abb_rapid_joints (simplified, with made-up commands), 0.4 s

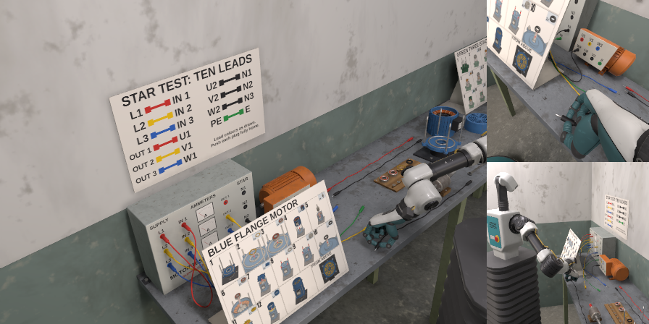R joints -32 59 119 -154 41 -117, 303 -283 25, 8 28 -96, 94 -33 -2, 0, tips 17 36 105, 19 56 107, 6 44 63, -10 41 56, -22 41 51. Torso joints 448. Base. Camera 375 801 1004, 25 -82 -52, -97 -24 -9
MoveAbsJ [-32.0,58.7,118.7,-153.9,40.5,-117.2], v10, fine, tool0;
g_MoveTo 0.0;
Set_thumb [17.3,36.4,105.1];
Set_index [18.6,56.2,107.0];
Set_middle [6.3,44.5,63.3];
Set_ring [-10.1,41.5,56.1];
Set_little [-21.6,41.5,51.0];
Set_torso [448.2];
Set_base [0.0,0.0,0.0];

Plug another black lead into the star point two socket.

MoveAbsJ [-22.6,67.7,128.9,-147.2,64.1,-100.0], v200, fine, tool0;
Set_thumb [19.4,46.5,99.6];
Set_index [20.7,45.7,100.5];
Set_middle [6.3,45.5,62.3];
Set_ring [-10.2,42.6,56.1];
Set_little [-21.0,41.0,51.5];
